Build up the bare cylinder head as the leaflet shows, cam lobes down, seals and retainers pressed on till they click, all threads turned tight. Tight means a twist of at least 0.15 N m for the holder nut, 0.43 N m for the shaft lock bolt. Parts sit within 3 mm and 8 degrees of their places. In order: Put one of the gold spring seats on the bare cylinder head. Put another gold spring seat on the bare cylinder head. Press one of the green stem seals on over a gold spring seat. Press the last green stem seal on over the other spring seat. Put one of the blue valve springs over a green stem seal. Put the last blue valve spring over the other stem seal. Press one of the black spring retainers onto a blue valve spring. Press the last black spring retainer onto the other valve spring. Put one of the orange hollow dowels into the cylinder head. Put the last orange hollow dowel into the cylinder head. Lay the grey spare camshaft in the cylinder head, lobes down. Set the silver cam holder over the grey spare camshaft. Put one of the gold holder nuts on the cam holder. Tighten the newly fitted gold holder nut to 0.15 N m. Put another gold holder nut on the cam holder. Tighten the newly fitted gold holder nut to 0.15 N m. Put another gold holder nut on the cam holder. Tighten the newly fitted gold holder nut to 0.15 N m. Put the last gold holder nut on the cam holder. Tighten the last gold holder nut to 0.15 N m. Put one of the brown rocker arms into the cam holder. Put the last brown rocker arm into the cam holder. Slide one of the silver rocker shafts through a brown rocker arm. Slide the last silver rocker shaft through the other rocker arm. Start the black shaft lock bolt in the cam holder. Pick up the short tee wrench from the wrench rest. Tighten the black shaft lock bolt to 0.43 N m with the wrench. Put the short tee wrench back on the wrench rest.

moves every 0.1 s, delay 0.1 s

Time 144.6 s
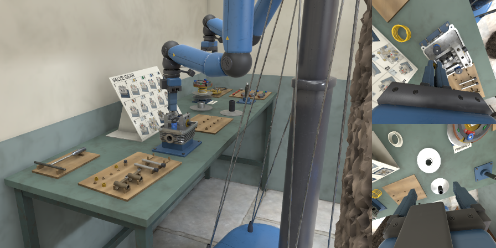C517 R529557710500600500560500580094e571514644 L483584571500600500522500402009e537529512

L500502500500555500500
L500502500500555500500
L500502500500555500500
L500502500500555500500
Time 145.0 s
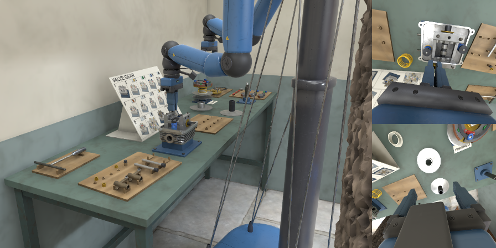C517 R529557710500600500560500580094e571514644 L483584571500600500442500418009e537529512

L500502500500555501500
L500502500500555500500
L500502500500555500500
L500501500500555500500
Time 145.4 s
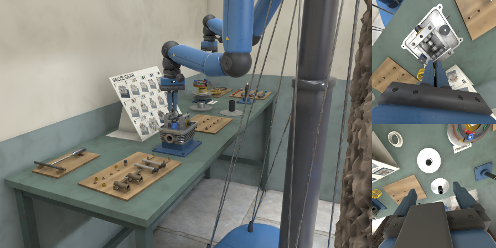C517 R529557710500600500560500580094e571514644 L483584571500600500401500488009e537529512

L500501500500555500500
L500501500500555500500
L501501500500555500500
L501501500500555500500
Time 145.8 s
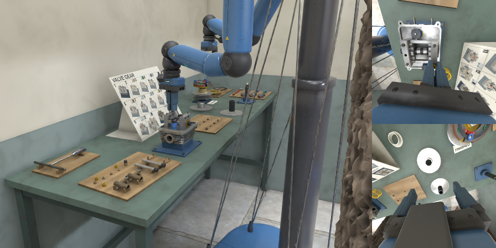C517 R529557710500600500560500580094e571514644 L483584571500600500424500565009e537529512

L501501500500555500500
L501501500500555500500
L501501500500555500500
L501501500500555500500
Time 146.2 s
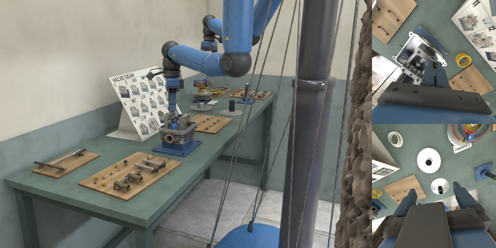C517 R529557710500600500560500580094e571514644 L483584571500600500497500600009e537529512

L501501500500552500500
L501501500500532500500
L501501500500511500500
hold
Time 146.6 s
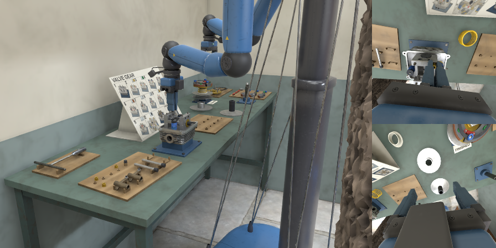C517 R529557710500600500560500580094e571514644 L483584571500600500554500584009e537529512

hold
L501501500500500500510
L501501500500500500505
hold
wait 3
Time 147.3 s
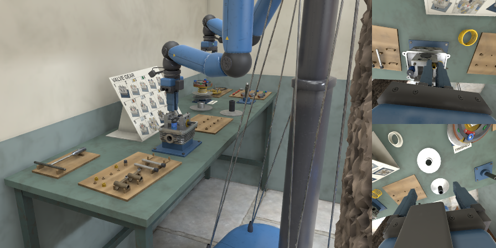C517 R529557710500600500560500580094e571514644 L483584571500600500554500584014e537529512

L500500500500487500500
L500499500500464500500
L500499500501449500500
L500499500501444500500
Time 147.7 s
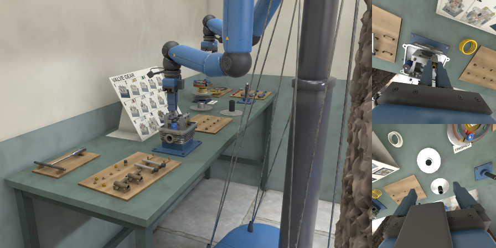C517 R529557710500600500560500580094e571514644 L483584572500600500521500598014e537529512

L500499499500443500500
L500499500500443500500
L500500500500443500500
L500500500500443499500
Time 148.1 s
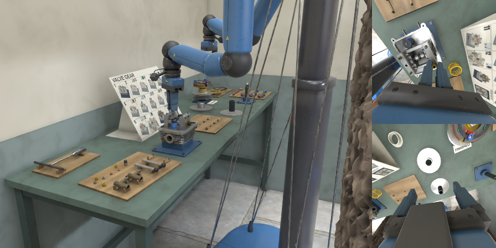C517 R529557710500600500560500580094e571514644 L483584571500600500439500579014e537529512

L500500500500443500500
L500500500500444500500
L500500500500444500500
L500500500500443500500
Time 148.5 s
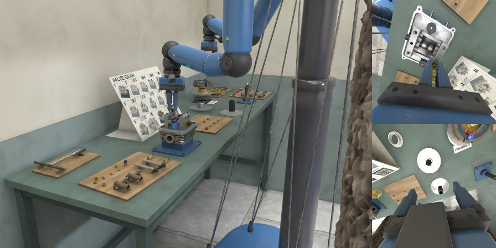C517 R529557710500600500560500580094e571514644 L483584571500600500400500504014e537529512

L500500500500443500500
L500499500500443500500
L500499500500443500500
L500500500500443500500
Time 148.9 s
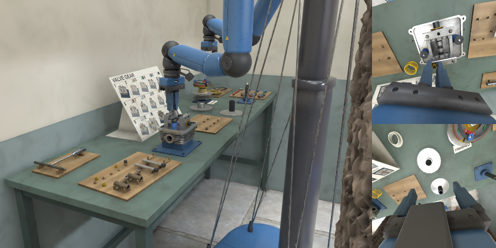C517 R529557710500600500560500580094e571514644 L483584572500600500433500426014e537529512

L500500499500443500500
L500500499501444500500
L501500500501444500500
L501500500500443500500
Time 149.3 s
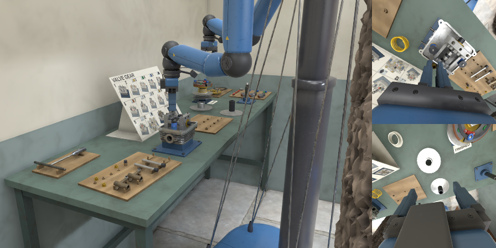C517 R529557710500600500560500580094e571514644 L483584571500600500513500401014e537529512

L500499500500443500500
L500499500500443500500
L500500500500443500500
L500500500500443500500
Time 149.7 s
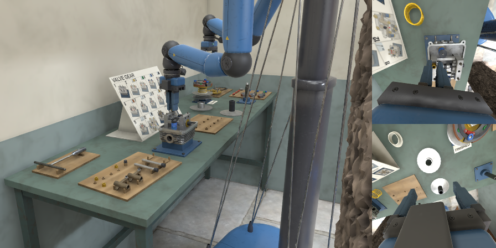C517 R529557710500600500560500580094e571514644 L483584571500600500585500447014e537529512

L500500500500456500500
L500500500500480500500
L500500500500495500500
hold
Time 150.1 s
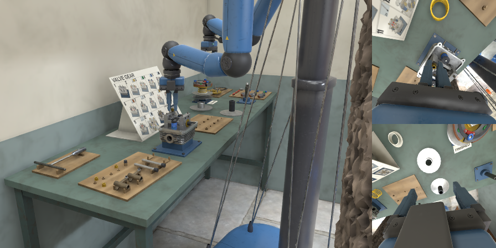C517 R529557710500600500560500580094e571514644 L483584571500600500600500495014e537529512

hold
L500499500500501500486
hold
hold
hold
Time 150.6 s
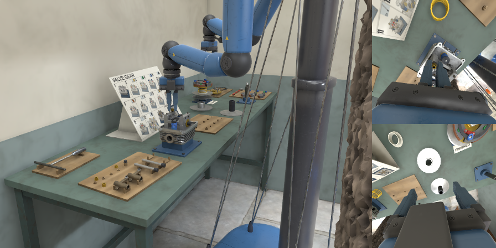C517 R529557710500600500560500580094e571514644 L483584572500600500600500494013e537529512

hold
hold
L500500499500513500500
L500500499500536500500
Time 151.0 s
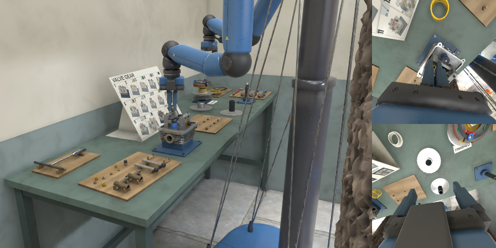C517 R529557710500600500560500580094e571514644 L483584572500600500600500492009e537529512

L500500499500551500500
L500500499500556500500
L500500500500557500500
L500500500500557500500
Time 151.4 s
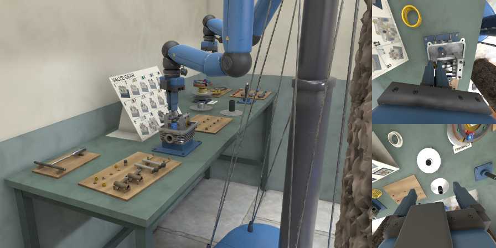C517 R529557710500600500560500580094e571514644 L483584572500600500566500425009e537529512

L500500500500557500500
L500500500500557500500
L500500500500557500500
L500500500500556500500
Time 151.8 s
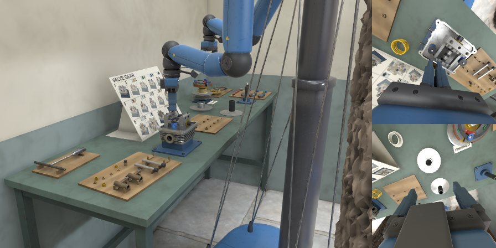C517 R529557710500600500560500580094e571514644 L483584571500600500484500401009e537529512

L500500500500556500500
L500500500500557500500
L500500500500557500500
L500500500500557500500
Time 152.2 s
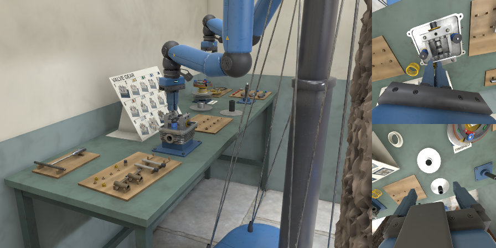C517 R529557710500600500560500580094e571514644 L483584571500600500414500448009e537529512

L500500500500557500500
L500500500500557500500
L500500501500557500500
L501500501500557500500
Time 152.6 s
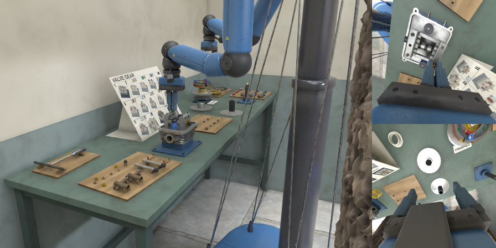C517 R529557710500600500560500580094e571514644 L483584571500600500405500532009e537529512

L501500500500557500500
L501500500500557500500
L501500500500557500500
L501500500500557500500
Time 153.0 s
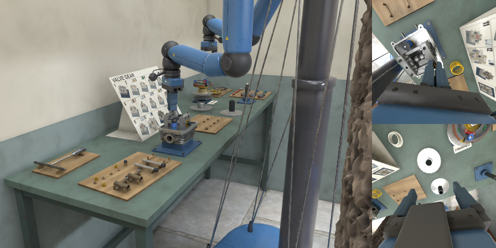C517 R529557710500600500560500580094e571514644 L483584571500600500464500593009e537529512

L501500500500557500500
L501500500500557500500
L501500500500543500500
L501500500500520500500
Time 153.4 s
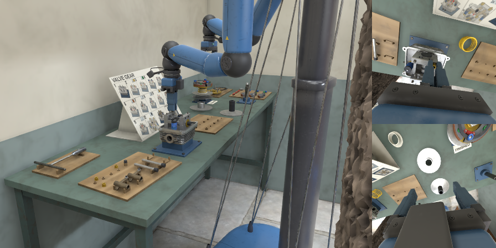C517 R529557710500600500560500580094e571514644 L483584571500600500546500589009e537529512

hold
hold
L501500500500500500510
L501500500500500500505
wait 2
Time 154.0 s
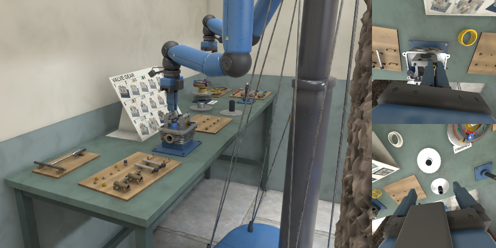C517 R529557710500600500560500580094e571514644 L483584571500600500555500584009e537529512

hold
hold
L500500500500496500500
L500500499500476500500
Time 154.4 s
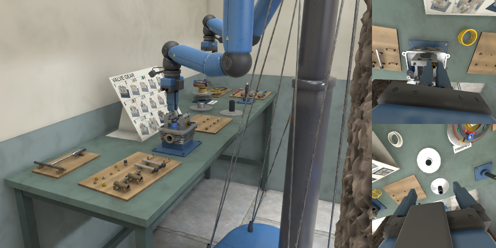C517 R529557710500600500560500580094e571514644 L483584572500600500554500584014e537529512

L500500500500454500500
L500500500500445500500
L500499500500443500500
L500499500500443500500
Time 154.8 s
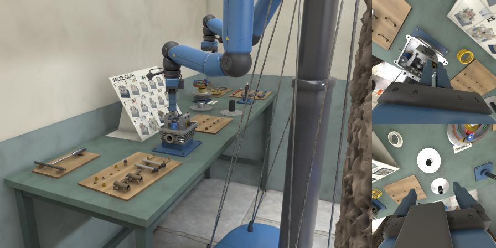C517 R529557710500600500560500580094e571514644 L483584571500600500489500599014e537529512

L500500500500443500500
L500500500500443500500
L500500500500443500500
L500500500500444500500
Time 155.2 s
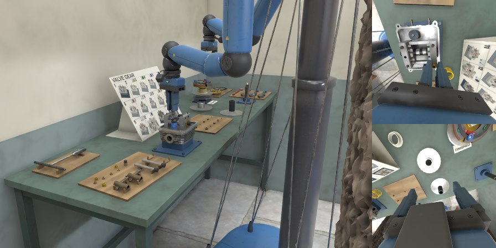C517 R529557710500600500560500580094e571514644 L483584572500600500417500555014e537529512

L500500499500443500500
L500499499500443500500
L500499500500443500500
L500500500500443500500
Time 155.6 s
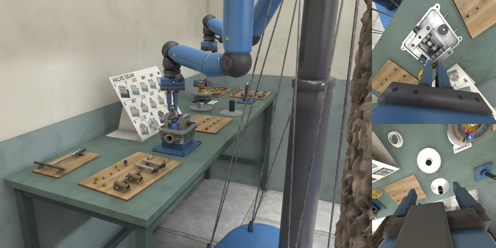C517 R529557710500600500560500580094e571514644 L483584571500600500404500472014e537529512

L500500500500444500500
L500500500500444500500
L500500500500443500500
L500500500500443500500
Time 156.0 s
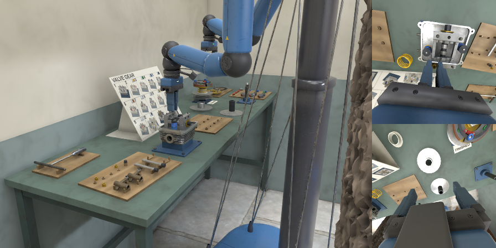C517 R529557710500600500560500580094e571514644 L483584571500600500460500408014e537529512

L500499500501443500500
L500499500501443500500
L501500500500443500500
L501500500500444500500
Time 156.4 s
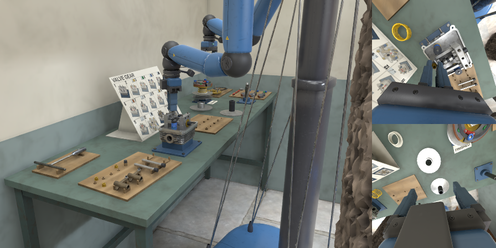C517 R529557710500600500560500580094e571514644 L483584571500600500545500411014e537529512

L500500500500443500500
L500500499500443500500
L500500499500447500500
L500499500500468500500
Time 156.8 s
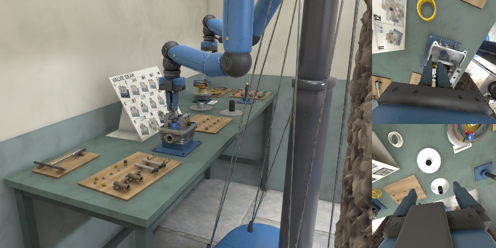C517 R529557710500600500560500580094e571514644 L483584571500600500597500476014e537529512

L500499500500489500500
L500500500
hold
L500500500500500500486
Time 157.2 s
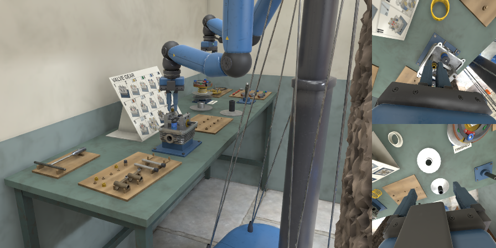C517 R529557710500600500560500580094e571514644 L483584571500600500600500495014e537529512

hold
hold
hold
hold
hold
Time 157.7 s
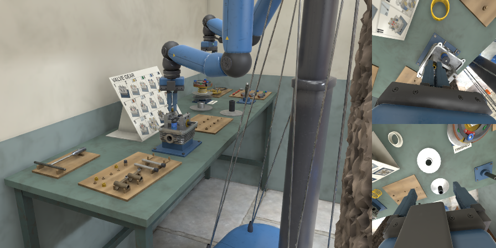C517 R529557710500600500560500580094e571514644 L483584571500600500600500495009e537529512

L500499500500504500500
L500500500500525500500
L500500500500546500500
L500500500500555500500
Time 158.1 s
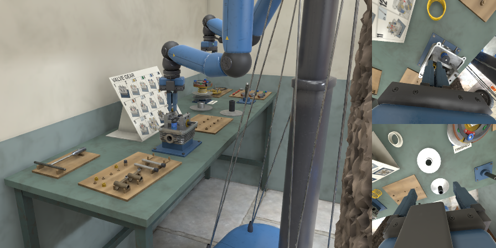C517 R529557710500600500560500580094e571514644 L483584571500600500598500479009e537529512

L500500500500556500500
L500500500500557500500
L500500500500557500500
L500500500500557500500
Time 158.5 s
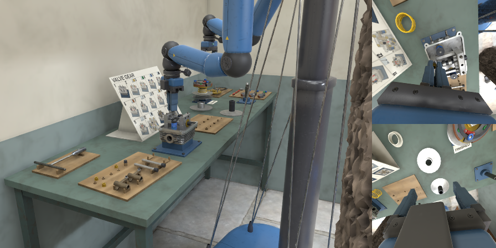C517 R529557710500600500560500580094e571514644 L483584571500600500548500412009e537529512

L500500500500557500500
L500500500500556500500
L500500500500557500500
L500500500500557500500
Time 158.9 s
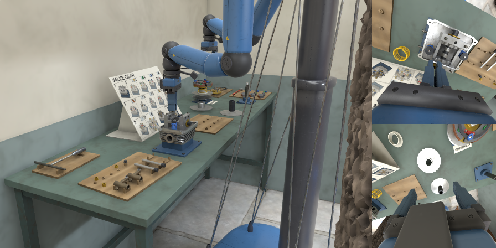C517 R529557710500600500560500580094e571514644 L483584571500600500464500407009e537529512

L500500500500557500500
L500500500500557500500
L500500500500557500500
L500500500500556500500
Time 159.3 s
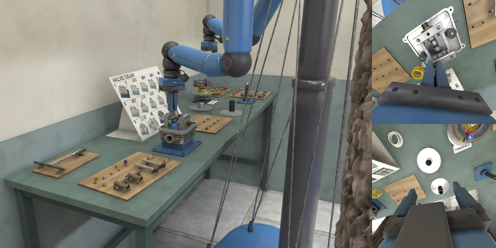C517 R529557710500600500560500580094e571514644 L483584571500600500405500468009e537529512

L500500500500556500500
L500500500500557500500
L500500500500557500500
L500500500500557500500
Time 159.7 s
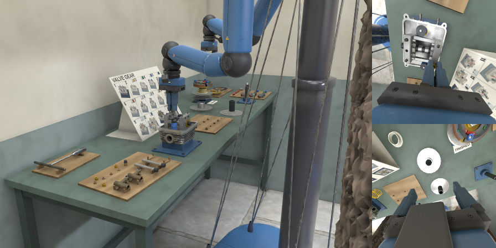C517 R529557710500600500560500580094e571514644 L483584571500600500414500552009e537529512

L500500500500557500500
L500500500500557500500
L500500500500557500500
L500500500500557500500
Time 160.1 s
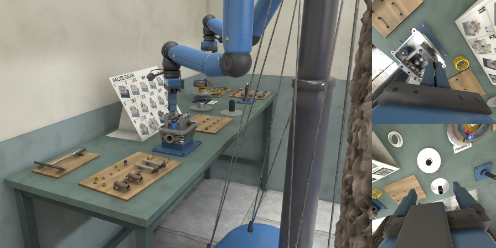C517 R529557710500600500560500580094e571514644 L483584571500600500485500599009e537529512

L500500500500553500500
L500500500500532500500
L500499500500511500500
hold
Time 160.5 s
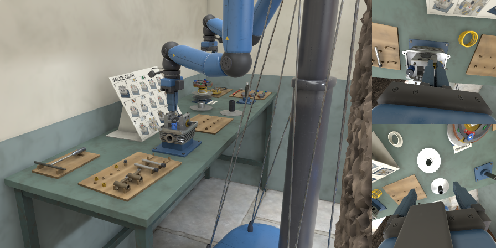C517 R529557710500600500560500580094e571514644 L483584571500600500553500585009e537529512

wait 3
L501499500
hold
hold
L501499500500500500510
L501499500500500500505
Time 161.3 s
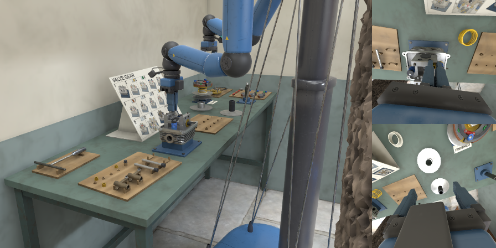C517 R529557710500600500560500580094e571514644 L483584571500600500555500584009e537529512

hold
hold
hold
hold
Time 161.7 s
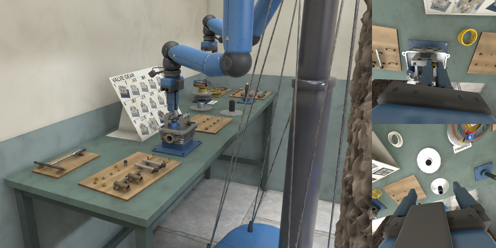C517 R529557710500600500560500580094e571514644 L484584572500600500555500584014e537529512

L500499499500487500500
L500499499500464500500
L500500500500448500500
L500500500500444500500
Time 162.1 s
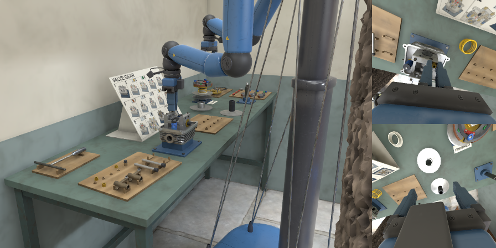C517 R529557710500600500560500580094e571514644 L483584571500600500521500598014e537529512

L500500500500443500500
L500500500500443500500
L500500500500444500500
L500500500500443500500
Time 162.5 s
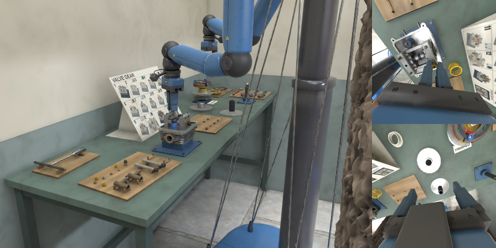C517 R529557710500600500560500580094e571514644 L483584571500600500439500579014e537529512

L500499500500443500500
L500499500500444500500
L500500500500443500500
L500500500500443500500
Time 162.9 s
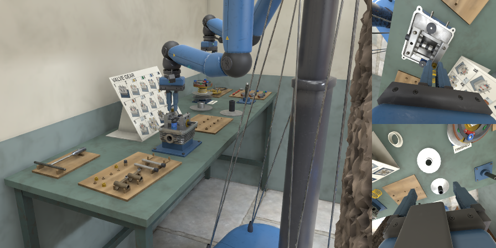C517 R529557710500600500560500580094e571514644 L483584571500600500400500504014e537529512

L500500500500443500500
L500500500500443500500
L500500500500444500500
L501499499500443500500
